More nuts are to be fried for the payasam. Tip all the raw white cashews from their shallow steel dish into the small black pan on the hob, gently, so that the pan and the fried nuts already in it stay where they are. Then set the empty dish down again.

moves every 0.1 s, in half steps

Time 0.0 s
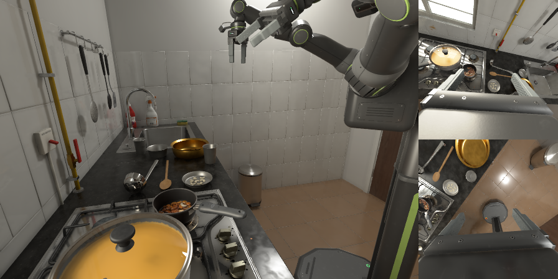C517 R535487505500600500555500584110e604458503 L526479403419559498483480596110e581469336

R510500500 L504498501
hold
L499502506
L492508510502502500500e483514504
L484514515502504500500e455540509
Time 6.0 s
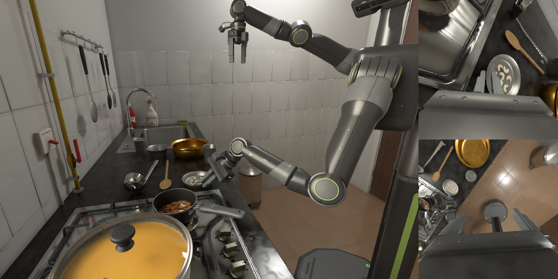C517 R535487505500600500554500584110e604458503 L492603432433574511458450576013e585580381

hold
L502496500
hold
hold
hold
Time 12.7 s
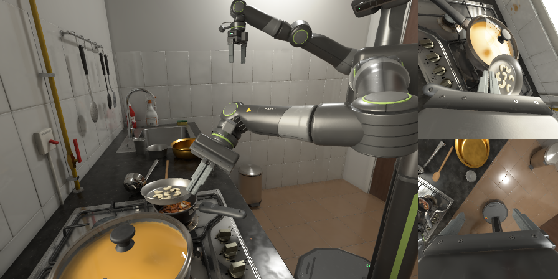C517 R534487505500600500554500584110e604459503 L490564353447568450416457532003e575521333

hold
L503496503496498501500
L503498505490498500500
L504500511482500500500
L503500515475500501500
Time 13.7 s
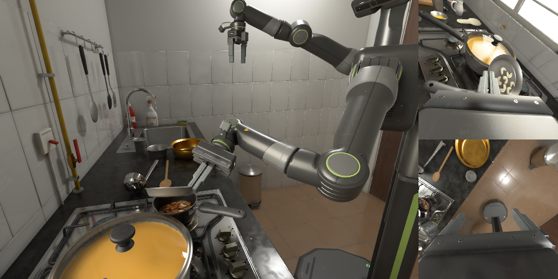C517 R535487506500600500555500584110e604458503 L490566360448544427414473544003e573553351

L502502521467500499500
L502502521465500501500
L503504523465500501500
L503504523465500499500
L501504523465500499500
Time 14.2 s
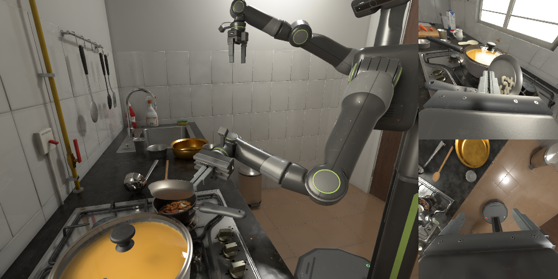C517 R535487505500600500554500584110e604458503 L490568366449520416414490550003e576569368

L501506523467500501500
L502506521467500501500
L502502521467500499500
L504498519469500500500
L504496519469500500500
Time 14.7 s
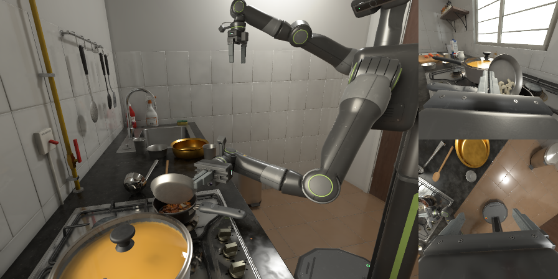C517 R535487505500600500554500584110e604458503 L490569372449494414414507551003e580577380

L502494521470500498500
L502492521472500498500
L502494519471502500500
L502494519471502500500
L502492517471500500500
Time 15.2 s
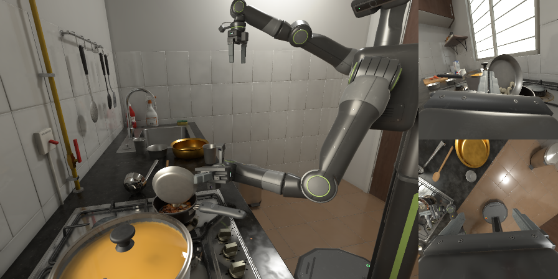C517 R535487505500600500554500584110e604458503 L489569377448474419415520548003e582580386

L502492517471500500500
L502494519472500498500
L502496517476500499500
L503496513480500500500
L502496509485500501500
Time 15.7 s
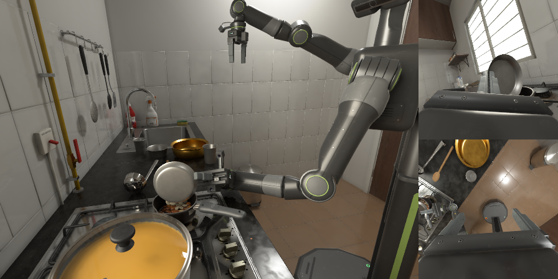C517 R535487505500600500554500584110e604458503 L489568381448455427415532541003e583581389

L503496505490500500500
L503496503
hold
hold
hold
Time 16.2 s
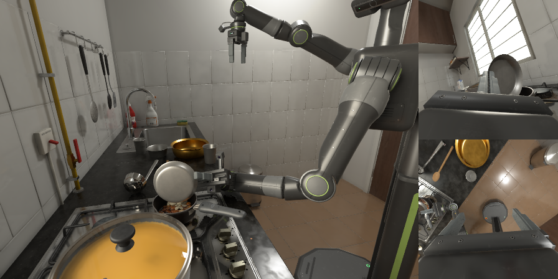C517 R535487505500600500554500584110e604458503 L489568382448452429415534540003e583581389

L502490498504500499500
L502482498511502498500
L504472501520506494500
L505464505526510491500
L505462513529512490500
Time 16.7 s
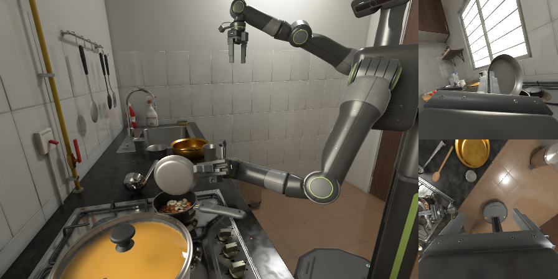C517 R535487505500600500554500584110e604458503 L489562383441468426419532550003e584581386

L506468522531512490500
L506478528531512490500
L505484532531512490500
L505488532533512489500
L507492532533512489500
